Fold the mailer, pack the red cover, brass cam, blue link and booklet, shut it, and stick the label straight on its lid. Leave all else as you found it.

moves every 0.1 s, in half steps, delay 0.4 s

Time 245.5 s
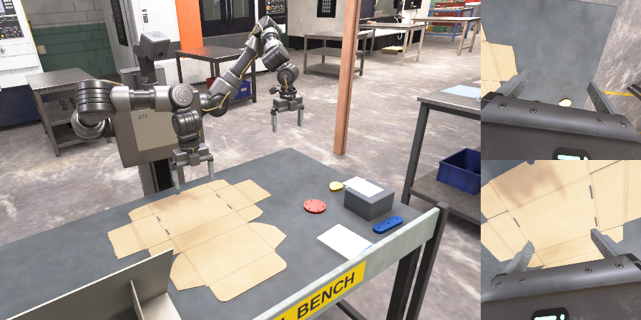C527 R455638484500600500591500542110e395558472 L543621558500600500591500542110e528533617

hold
R500498500 L500498500
R500492500e500492500 L500492500e500492500
R500484500e500484500 L500484500e500484500
R500476500e500476500 L498476501e500476500
R498470501e500470500 L498470501e500470500
R498462501e500464500 L500462500e500462500
R500456500e500458500 L500456500e500458500
R500450500e498452501 L500450500e498454501
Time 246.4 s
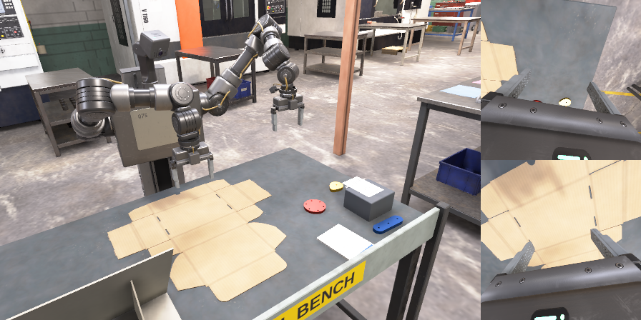C527 R455636484500600500591500542110e395556472 L543620558500600500591500542110e528531617

R500448500e499450503 L500446500e496452501
R498450501e498454501 L500450500e496454501
R498456501e500458500 L498456501e498458501
R499460498e500460500 L498460501e500460500
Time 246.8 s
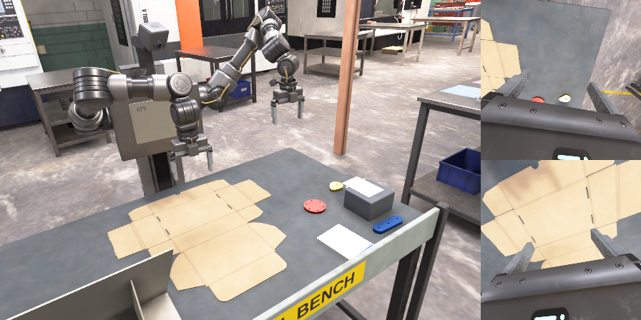C527 R455628484500600500591500542110e395548472 L543612558500600500591500542110e528523618

R500462500e500460500 L500462500e502460499
R500460500e500458500 L500460500e502458499
R500458500e500458500 L500458500e502458499
R500456500e500456500 L499456498e500458500
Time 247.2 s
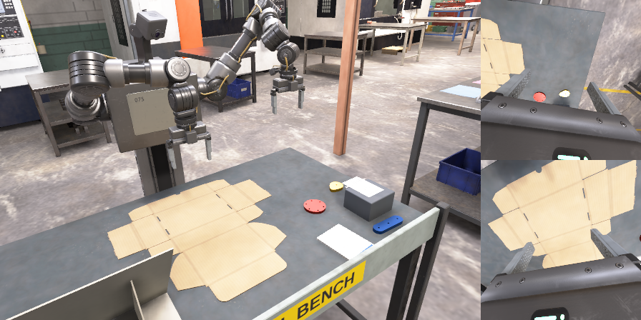C527 R455619484500600500591500542110e395538472 L543602558500600500591500542110e527514618

R500458500e500458500 L499458498e500458500
R500460500e500460500 L498460501e500458500
R500458500e500458500 L500458500e500458500
R500458500e500458500 L500456500e500458500
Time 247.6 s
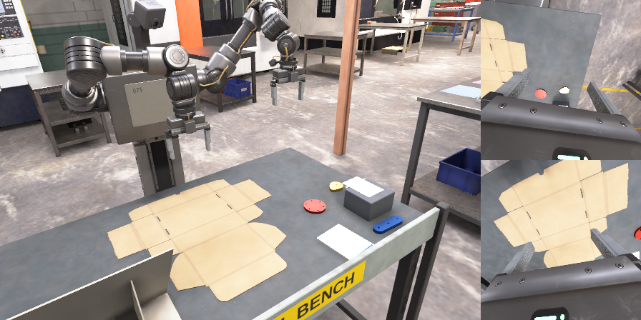C527 R455609484500600500591500542110e395529472 L543592558500600500591500542110e527505618

R498458501e499460498 L500458500e500458500
R498458501e500458500 L498458501e498458501
R499456498e500456500 L500458500e500458500
R499458498e500458500 L500458500e502458499
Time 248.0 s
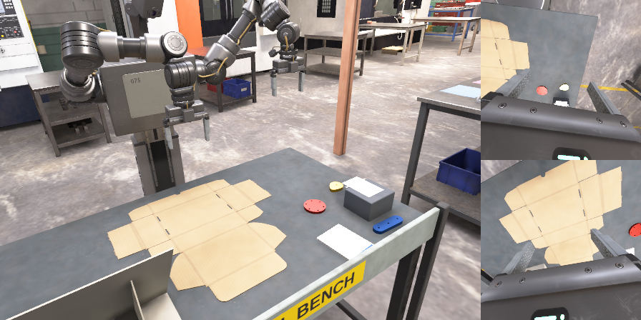C527 R455600484500600500591500542110e395520472 L543583558500600500591500542110e527496618

R500458500e500458500 L500458500e500458500
R500460500e500460500 L500458500e500458500
R500458500e500458500 L498456501e500458500
R498456501e500458500 L498456501e500458500
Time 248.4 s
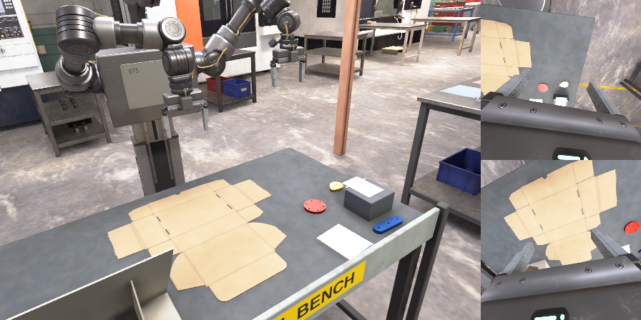C527 R455592484500600500591500542110e395511472 L543575558500600500591500542110e527487618

R498460501e500460500 L500460500e502460499
R500462500e500460500 L500462500e502460499
R500458500e500458500 L499458498e500458500
R500456500e500458500 L499458498e500458500
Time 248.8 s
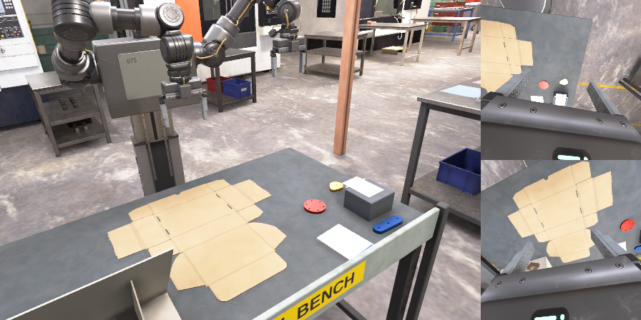C527 R455582484500600500591500542110e395502472 L543565558500600500591500542110e527477618

R500458500e500458500 L500458500e500458500
R500460500e500460500 L498460501e500460500
R500458500e500458500 L498458501e500458500
R498458501e500458500 L500458500e500458500
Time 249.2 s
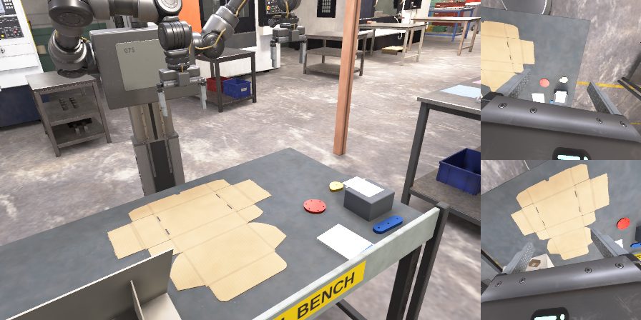C527 R455573484500600500591500542110e395493472 L543556558500600500591500542110e527469618

R498460501e500460500 L500458500e500458500
R500462500e501462497 L500462500e503460501
R499468498e502464496 L500468500e506462498
R500476500e501472497 L500478500e506472498
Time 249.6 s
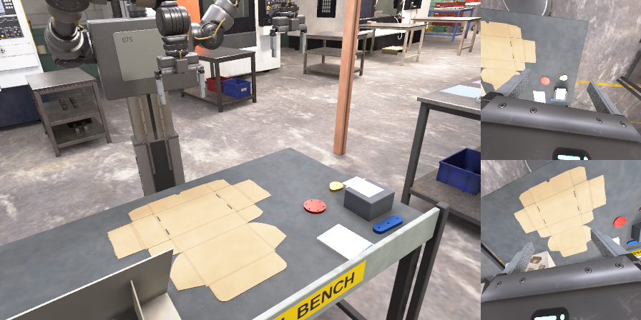C527 R455564484500600500591500542110e395484472 L543547558500600500591500542110e527460618

R500486500e500484500 L500484500e503484501
R500494500 Le500494500
hold
hold
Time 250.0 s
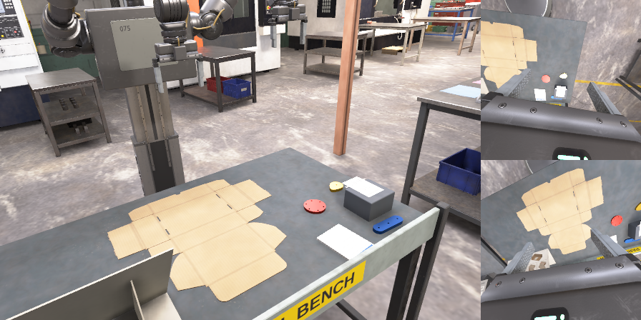C527 R455556484500600500591500542110e395476472 L543539558500600500591500542110e528451618

hold
E488512
E462537
E430567
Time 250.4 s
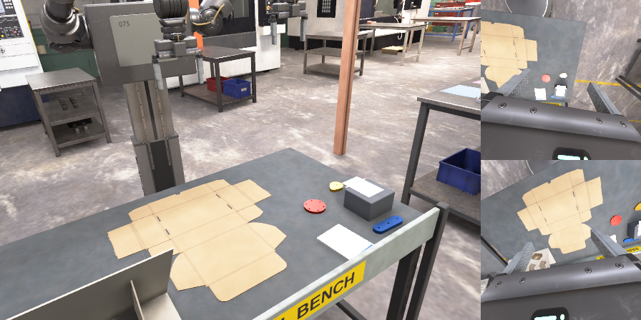C527 R455554484500600500591500542110e396474472 L543538558500600500591500542110e528449617

E406590
E401595
E417579
E448550
hold
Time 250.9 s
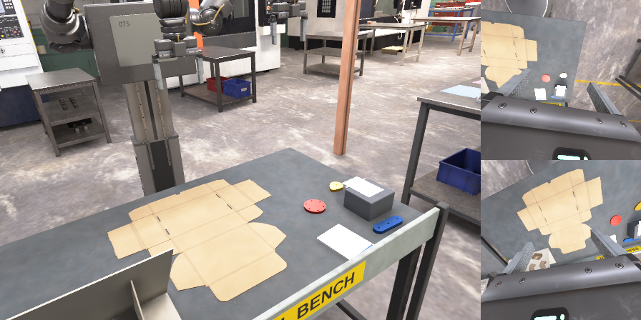C527 R455554484500600500591500542110e396474472 L543538558500600500591500542110e528449617

hold
hold
hold
hold
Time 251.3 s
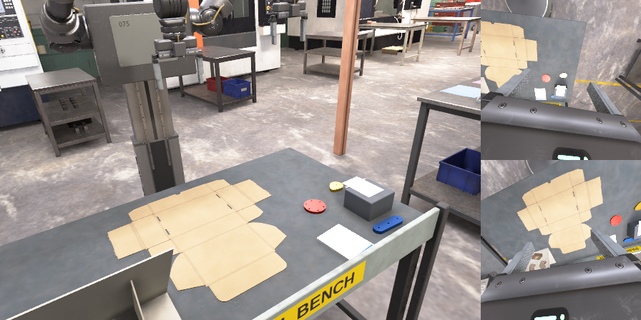C527 R455554484500600500591500542110e396474472 L543538558500600500591500542110e528449617

hold
B499500501
B490500506
B475500515
B461499523
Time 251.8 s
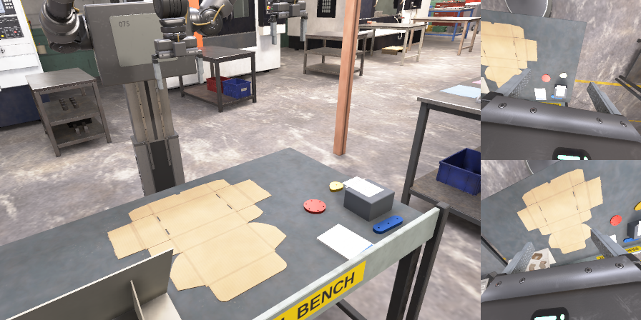C527 R455554484500600500591500542110e396474472 L543538558500600500591500542110e528449617

L492494521 B452499529
L491494522 B449499530
B453499528
B463499523
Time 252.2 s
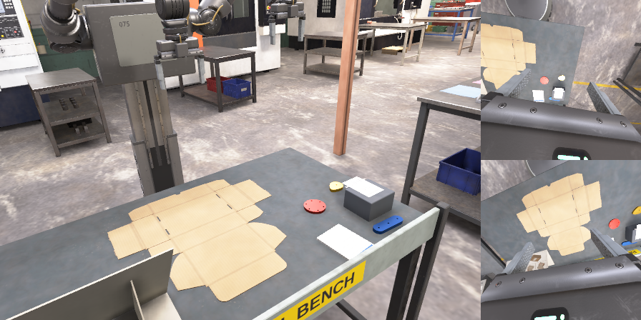C527 R456555490500600501589500545110e396474476 L542538566500600501589500545110e525449625

B479500512
L508504476
hold
hold
